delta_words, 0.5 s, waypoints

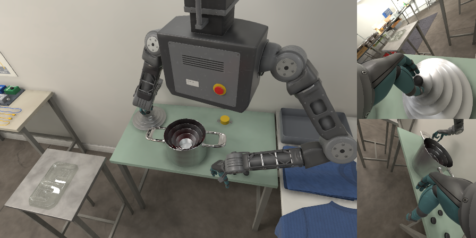R 90 1020 578, 10 99 -14, -54 17 82, 79, tips 15 0 124, 21 93 125, 4 94 126, -12 94 122. L -335 1089 1178, 1 100 0, 81 -1 58, 41, tips 15 -18 124, 24 -75 126, 6 -75 125, -10 -40 66. Base. Camera 1171, -8 71 70, 99 11 0

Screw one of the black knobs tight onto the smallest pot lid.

R right 0 close 1t500500500i500500500m500500500r500500500 L left 1 ccw 25t500500500i500500500m499500500r500500500
